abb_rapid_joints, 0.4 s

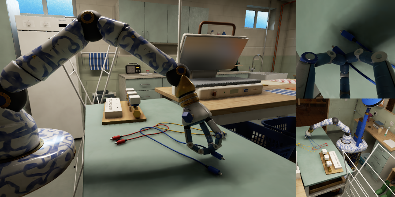R joints -10 46 -35 88 -5 33 -114, 616 -241 34, 18 -50 -85, -22 82 -53, 2, tips 0 -9 129, 9 2 133, -8 2 133. Torso joints 493. Base. Camera 302 -601 298, 32 92 -23, 94 -33 -1
MoveAbsJ [-10.2,46.1,-34.7,88.1,-5.0,33.4,-113.5], vmax, fine, tool0;
g_MoveTo 1.5;
Set_thumb [0.0,-8.8,129.3];
Set_index [9.2,1.8,133.0];
Set_middle [-7.8,2.1,133.2];
Set_torso [493.1];
Set_base [0.0,0.0,0.0];

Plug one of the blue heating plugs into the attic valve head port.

MoveAbsJ [-18.0,32.3,-37.9,96.2,-1.3,34.6,-100.7], vmax, fine, tool0;
g_MoveTo 0.0;
Set_thumb [0.0,-6.3,128.9];
Set_index [-3.3,-1.7,124.6];
Set_middle [4.7,-2.3,124.7];
